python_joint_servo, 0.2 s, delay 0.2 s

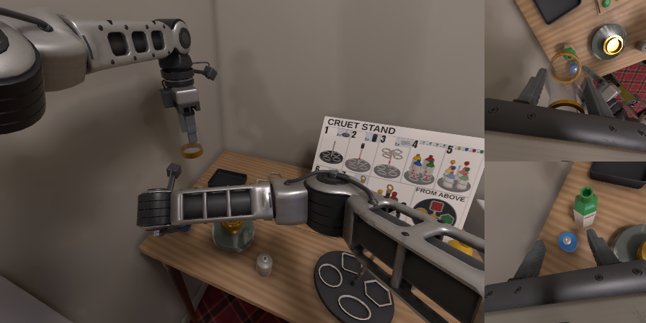R joints 71 -7 -93 79 -149 80 85, 498 132 98, 65 8 -76, 12 -99 0, 66. L joints 111 1 -125 35 130 -90 142, 594 90 283, 0 0 -100, -91 -41 0, 57. Torso joints 428. Base. Camera 127 -8 517, 81 -7 -58, -9 -100 0
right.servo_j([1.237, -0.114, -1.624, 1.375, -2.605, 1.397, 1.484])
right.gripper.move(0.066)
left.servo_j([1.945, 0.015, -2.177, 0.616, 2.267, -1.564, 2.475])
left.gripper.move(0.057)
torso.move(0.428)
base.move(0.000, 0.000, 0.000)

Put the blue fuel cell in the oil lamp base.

right.servo_j([1.239, -0.138, -1.695, 1.273, -2.588, 1.294, 1.501])
left.servo_j([1.947, 0.016, -2.177, 0.618, 2.267, -1.564, 2.476])
left.gripper.move(0.047)
